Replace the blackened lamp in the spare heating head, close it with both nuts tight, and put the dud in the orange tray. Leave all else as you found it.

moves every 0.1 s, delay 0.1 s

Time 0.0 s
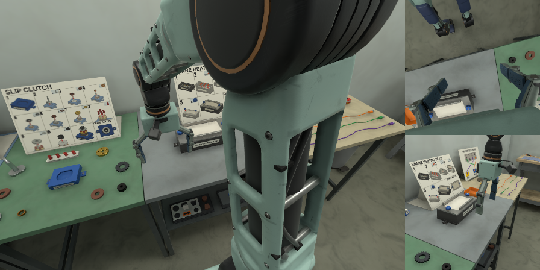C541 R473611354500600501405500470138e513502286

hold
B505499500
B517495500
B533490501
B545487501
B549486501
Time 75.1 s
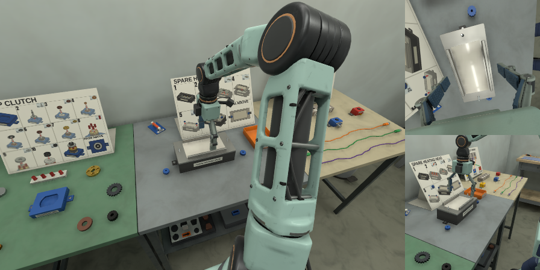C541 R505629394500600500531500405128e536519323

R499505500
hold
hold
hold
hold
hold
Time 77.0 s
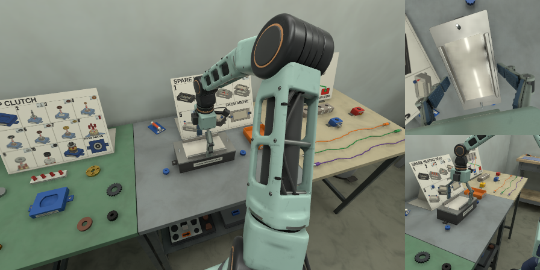C541 R504639395499600500530501405126e535523327

hold
hold
hold
hold
hold
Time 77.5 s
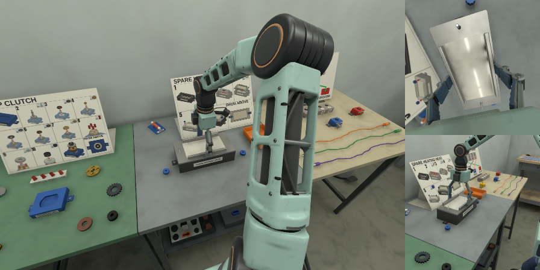C541 R504639395499600500530501405111e535523327

R500495500
R500490500
R500483501
R501480500
R504477495
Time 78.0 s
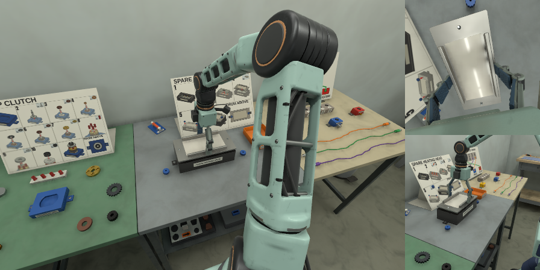C541 R504635395499600500530501405111e535521326

R509479487
R517485475
R524493465
R528497460
R529499458
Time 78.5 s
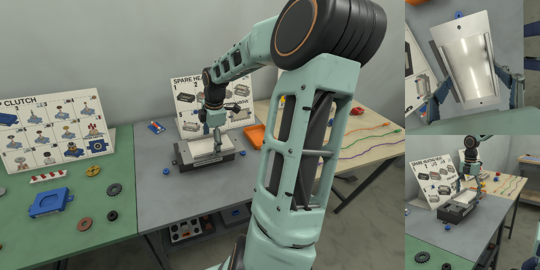C541 R512628382499600501530501405111e537513314

R529503459
R528510461
R523522466
R519532473
R512539483
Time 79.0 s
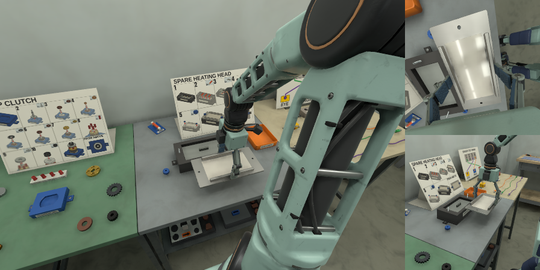C541 R526636362499600501530501405111e539506299

R506540491
R502533496
R500523498
R500512500
R500505500e503504506
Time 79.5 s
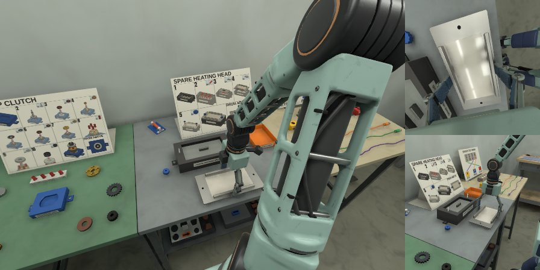C541 R529654358499600500530500405111e543512309

Re503502503
hold
hold
R500501500500500500517
hold
hold
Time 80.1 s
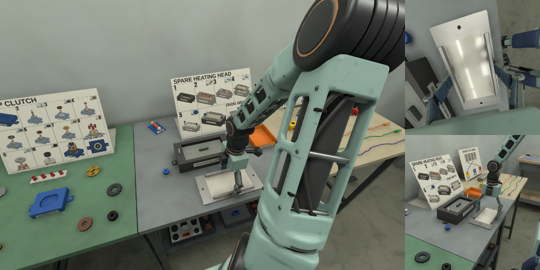C541 R529655358499600500530501405113e544513311

hold
hold
hold
R500497500
R500491500
R500481501
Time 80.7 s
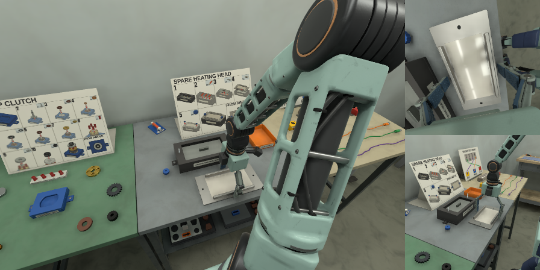C541 R529654358499600500530500405128e544512311

R499468501
R495460507500500500460
R489456515500500500460
R482462526499500500460
R476474535499500500460
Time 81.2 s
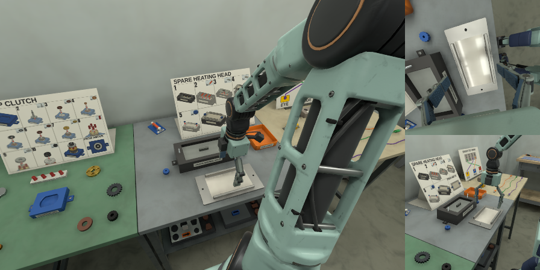C541 R527637362499600501530501405122e540506299

R471487542499500500460
R469496544500500500460
R468500545500500501460
R470503542500500501460
R476507535
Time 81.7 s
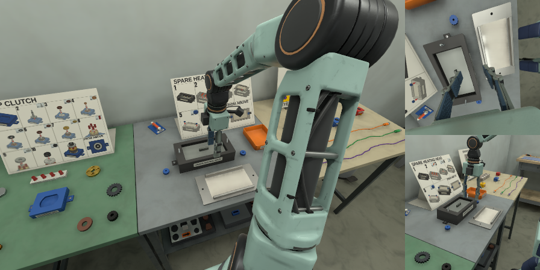C541 R512629383499600499530500405053e538513314

R483513523501500500500
R492513512
R497509505
R499505501
hold
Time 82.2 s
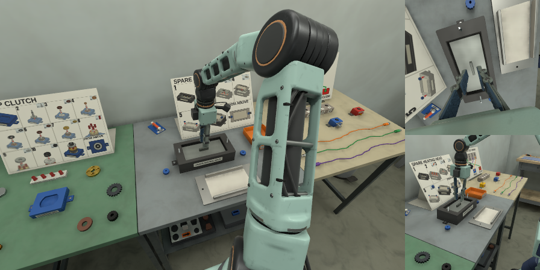C541 R504634395499600499530500404028e535521326

hold
hold
hold
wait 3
R500505500
R500510500
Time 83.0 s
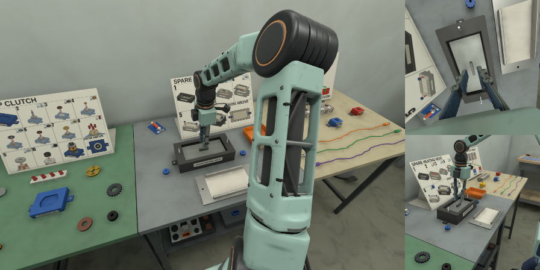C541 R504635395499600500530500404028e535521326

R500516500
R501517500
R501513500
R500507500
hold
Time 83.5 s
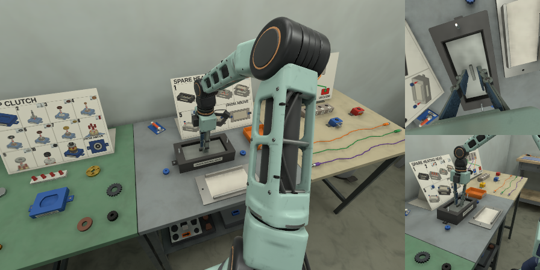C541 R504642395499600500530500404028e535524328

hold
R500500500500500500472
hold
hold
hold
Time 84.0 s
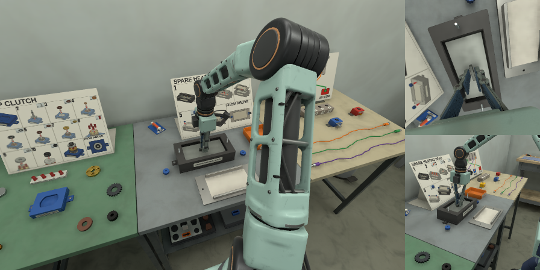C541 R504643395499600500530500404015e535524329

hold
hold
hold
hold
R499494500
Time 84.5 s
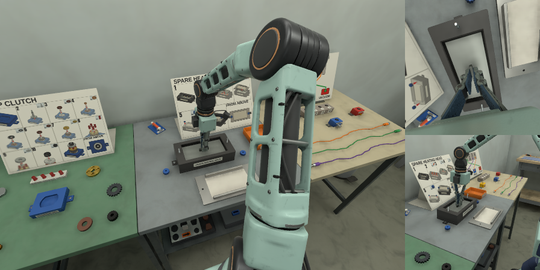C541 R504643395499600500530500404007e535524329

R499489500
R500483500
R500479498
R495475492
R489475483
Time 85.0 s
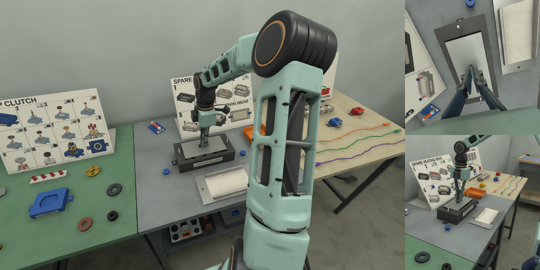C541 R504635394499600500530500404007e535521326

R480481472
R475490462e492484477
R471496457
R472498458
R470499457
